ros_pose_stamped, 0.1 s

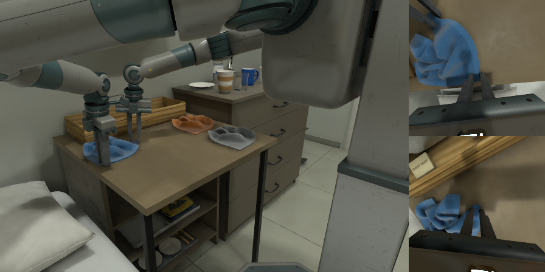R 675 121 777, 5 7 -100, -55 -83 -8, 17. L 591 287 774, 9 0 -100, -100 -1 -9, 20. Base. Camera -176 597 1160, 65 -67 -37, -72 -70 -1
right_pose: {position: {x: 0.6745, y: 0.1205, z: 0.7765}, orientation: {x: -0.956, y: 0.289, z: -0.015, w: 0.040}}
right_gripper: {position: 0.0171}
left_pose: {position: {x: 0.5907, y: 0.2866, z: 0.7744}, orientation: {x: -0.708, y: 0.704, z: -0.032, w: 0.030}}
left_gripper: {position: 0.0195}
base: {forward: 0.0000, left: 0.0000, turn_left: 0.000}

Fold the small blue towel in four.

right_pose: {position: {x: 0.6764, y: 0.1236, z: 0.7753}, orientation: {x: -0.955, y: 0.293, z: -0.014, w: 0.039}}
right_gripper: {position: 0.0131}
left_pose: {position: {x: 0.5938, y: 0.2867, z: 0.7732}, orientation: {x: -0.708, y: 0.704, z: -0.032, w: 0.030}}
left_gripper: {position: 0.0155}
base: {forward: 0.0000, left: -0.0002, turn_left: 0.000}
